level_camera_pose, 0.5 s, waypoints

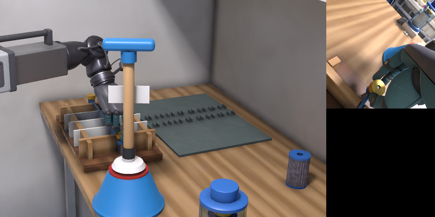R -95 592 1310, 3 100 2, 59 0 -81, 19, tips 15 29 122, 24 63 122, 6 64 123, -8 28 67, -17 31 58. Base. Camera 683, 1 37 93, 100 -2 0
R476648577503600502559500419019t500500500i500500500m500500500r500500500l500500500 B500500500

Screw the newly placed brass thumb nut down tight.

R477648577502600501577499437023t500497500i500501500m500503500r500501502l500500501
